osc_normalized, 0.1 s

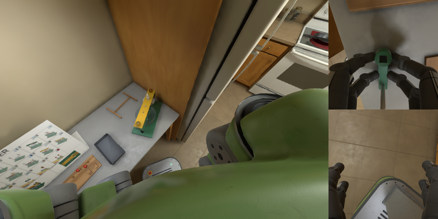R -173 -259 566, -40 -25 -88, -64 76 8, 126, tips 18 -74 147, 18 74 147, -18 74 147, -18 -74 147. L 50 542 874, 0 0 -100, 93 36 0, 22, tips 18 19 146, 18 -19 146, -18 -14 146, -18 14 146. Base. Head -20 60. Camera 92 -21 1661, 47 -17 -87, -34 -94 0

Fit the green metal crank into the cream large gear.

[0.000, 0.000, 0.000, 0.000, 0.000, 0.000, -1.00, 0.000, 0.000, 0.000, 0.000, 0.000, 0.000, 0.000, 0.000, 0.000, 0.000, 0.000, 0.000, -0.001, -0.003, 0.035, 0.000, 0.000, 0.000, 0.88, 0.000, 0.000, 0.000, 0.000, 0.000, 0.000, 0.000, 0.000, 0.000, 0.000, 0.000, 0.000, 0.000, 0.000, 0.000, 0.000, 0.000]
